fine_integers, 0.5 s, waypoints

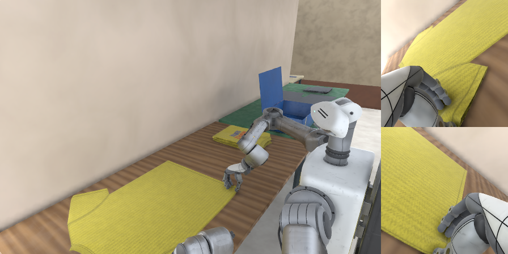R 465 -88 17, 1 0 -100, 100 0 1, 27, tips 15 29 134, 25 72 136, 6 72 135, -11 71 131. L 338 394 17, 0 0 -100, -100 0 0, 29, tips 15 -27 134, 25 -72 136, 6 -73 135, -11 -71 131. Base. Camera -41 820 741, 60 -71 -36, -77 -64 -2
46519,-8849,1691,22155,22171,97,2707,1493,2853,13417,2478,7173,13569,639,7187,13502,-1116,7136,13139,33821,39354,1734,22204,-22210,20,2929,1471,-2729,13445,2470,-7230,13576,637,-7326,13499,-1107,-7141,13136,0,0,0

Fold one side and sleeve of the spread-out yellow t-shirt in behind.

47134,-8902,1440,22187,22205,-30,1106,1649,3589,13412,2481,6052,13526,639,6399,13499,-1114,6169,13143,34475,39372,1449,22204,-22204,-2,1034,1626,-3678,13458,2476,-6055,13554,637,-6375,13548,-1105,-6171,13139,-2,-1,0
